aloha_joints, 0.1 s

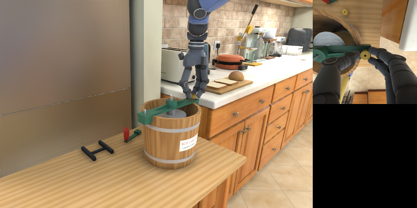R joints -4 142 -37 99 -40 45 -136, 476 -851 244, 0 1 -100, -50 -87 0, 21, tips 0 -24 177, 15 19 178, -15 20 178. Torso joints 491. Base. Camera 290 38 513, 34 -88 -34, -93 -37 2
[-0.070, 2.480, -0.642, 1.724, -0.695, 0.793, -2.371, 0.14, 0.000, -0.024, 0.177, 0.015, 0.019, 0.178, -0.015, 0.020, 0.178, 0.491, 0.000, 0.000, 0.000]

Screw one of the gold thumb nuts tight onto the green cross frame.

[-0.045, 2.433, -0.590, 1.709, -0.812, 0.769, -1.998, 0.12, 0.000, -0.022, 0.176, 0.015, 0.019, 0.177, -0.015, 0.016, 0.178, 0.491, 0.000, 0.000, 0.000]
